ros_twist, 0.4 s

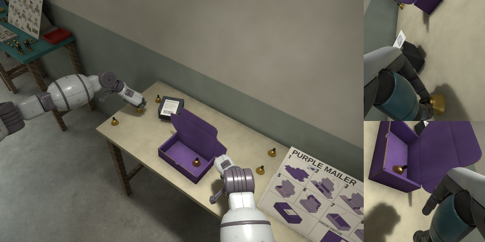R 741 -196 927, 37 -19 -91, 49 87 2, 19, tips 21 31 153, 23 86 155, 9 53 91. L 827 429 837, 40 14 -91, -34 94 -1, 1, tips 21 -41 153, 24 -71 154, 9 -54 84. Base. Camera 224 -346 1809, 52 41 -75, 64 -76 3

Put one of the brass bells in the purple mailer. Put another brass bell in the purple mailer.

right_twist: {linear: {x: 0.155, y: -0.121, z: 0.003}, angular: {x: 0.00, y: -0.01, z: -0.58}}
right_gripper: {position: 0.019}
right_thumb: {thumb_x: 0.000, thumb_y: 0.000, thumb_z: 0.000}
right_index: {index_x: 0.000, index_y: 0.000, index_z: 0.000}
right_middle: {middle_x: 0.000, middle_y: 0.001, middle_z: 0.002}
left_twist: {linear: {x: -0.001, y: -0.001, z: 0.024}, angular: {x: 0.00, y: 0.00, z: 0.00}}
left_gripper: {position: 0.000}
left_thumb: {thumb_x: 0.000, thumb_y: 0.000, thumb_z: 0.000}
left_index: {index_x: 0.001, index_y: 0.002, index_z: 0.001}
left_middle: {middle_x: 0.000, middle_y: -0.001, middle_z: 0.003}
cmd_vel: {linear: {x: 0.000, y: 0.000}, angular: {z: 0.000}}
